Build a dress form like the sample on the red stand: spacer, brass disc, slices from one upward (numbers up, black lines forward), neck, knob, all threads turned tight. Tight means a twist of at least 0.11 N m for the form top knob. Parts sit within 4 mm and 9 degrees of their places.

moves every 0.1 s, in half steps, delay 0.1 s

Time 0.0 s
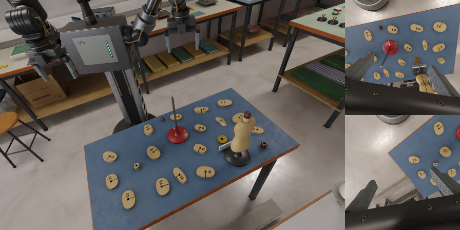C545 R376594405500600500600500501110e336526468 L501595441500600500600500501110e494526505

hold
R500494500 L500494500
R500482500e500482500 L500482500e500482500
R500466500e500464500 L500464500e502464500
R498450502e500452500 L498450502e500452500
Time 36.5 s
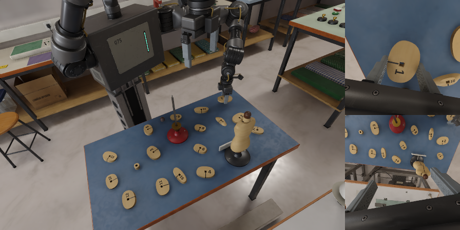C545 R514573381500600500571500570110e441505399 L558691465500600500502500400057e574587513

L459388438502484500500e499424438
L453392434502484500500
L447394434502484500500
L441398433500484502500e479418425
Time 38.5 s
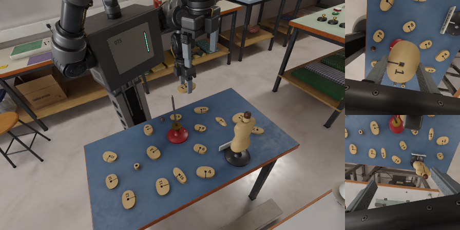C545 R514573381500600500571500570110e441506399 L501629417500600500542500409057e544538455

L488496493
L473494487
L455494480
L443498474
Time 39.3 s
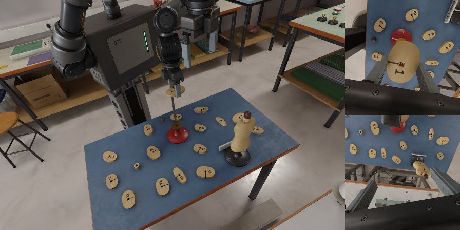C545 R513573381500600500571500570110e441506399 L487628411500600501542500409057e534538445

L490512496e490502490
L496514498
L500516500500498500500
L500518500
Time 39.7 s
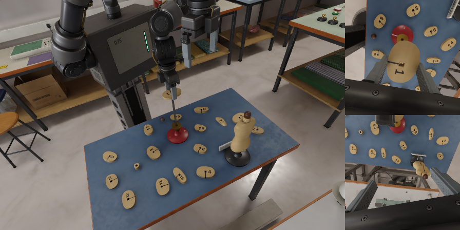C545 R514573381500600500571500570110e441505398 L484630410500600500542500409057e531538442

L500518500
L500518500
L500522502
L500526500498500502500
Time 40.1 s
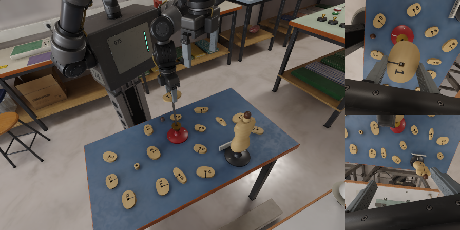C545 R514573381500600500571500570110e441505398 L484634410500600500542500409057e532541440

L500528500491500514500
L500530500487500529500
L498530500482500537500
L500532500482500539500
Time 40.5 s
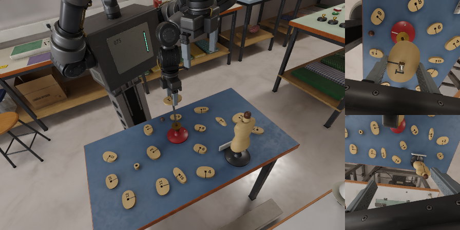C545 R513573381500600500571500570110e441505398 L484640410490599496542500409057e540548443

L500534500480500537500
L500536500482500537500
L500534500482500537500
L502534500482500537500e553590576
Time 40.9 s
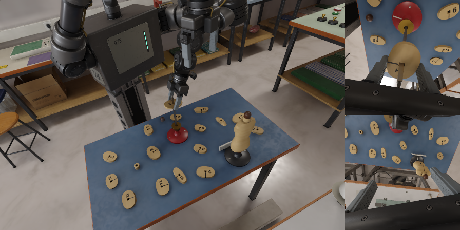C545 R513573381500600500571500570110e441505398 L483646409464592484542500409057e556566456

L502538502485500533500
L504544502487500525500
L504556502491500516500
L504566500
